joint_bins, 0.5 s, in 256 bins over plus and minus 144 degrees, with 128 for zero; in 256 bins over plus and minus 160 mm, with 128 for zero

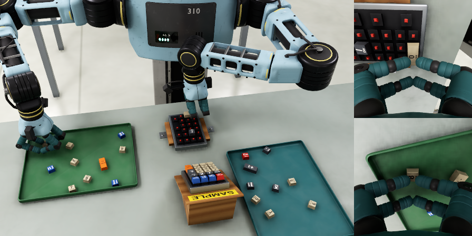R joints 83 91 -95 121 82 -77 -58, 385 -386 5, 7 0 -100, 1 100 0, 6, tips 19 -11 108, 19 11 108, -19 7 107, -19 -7 106. L joints 87 25 -95 135 -94 92 -58, 247 50 32, -2 9 -100, -98 -19 0, 6, tips 19 11 109, 19 -11 109, -19 -6 110, -19 7 110. Torso joints 657. Base. Camera 1044 -3 781, -72 -1 -70, -1 100 0

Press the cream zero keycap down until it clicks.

129 128 130 129 129 125 127 0 128 130 127 128 125 126 128 125 126 128 131 126 127 128 126 128 126 127 128 0 128 124 127 128 133 126 128 131 125 128 125 126 128 128 128 128
